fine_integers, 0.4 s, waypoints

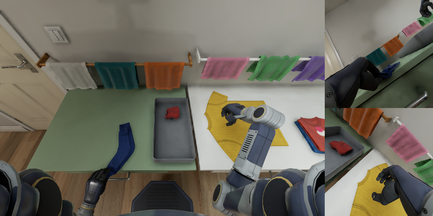R 443 -324 972, 0 0 -100, 100 9 0, 37, tips 15 21 124, 21 73 125, 4 73 125, -13 73 122, -28 76 109. L 221 275 810, 81 -20 -56, -54 13 -83, 0, tips 17 -47 121, 16 -60 126, 4 -54 124, -13 -51 122, -28 -54 109. Base. Head 0 55. Camera 103 0 1559, 57 0 -82, 0 -100 0
44270,-32427,97211,-21227,-23153,12,3687,1476,2087,12439,2119,7294,12519,393,7256,12514,-1265,7311,12175,-2768,7556,10930,22054,27474,81038,-14555,18484,-9903,0,1710,-4661,12086,1629,-6046,12594,414,-5432,12362,-1255,-5120,12200,-2763,-5379,10930,0,0,0,-5,9607

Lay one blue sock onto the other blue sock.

44274,-32413,97255,-21230,-23153,7,3712,1487,2077,12441,2113,7224,12515,396,7262,12510,-1262,7317,12172,-2757,7502,10929,22057,27492,81191,-14668,18777,-9605,0,1944,-7025,10764,1938,-3739,11678,482,-4818,12077,-1256,-5201,12201,-2755,-5375,10931,0,6,-1,0,9607
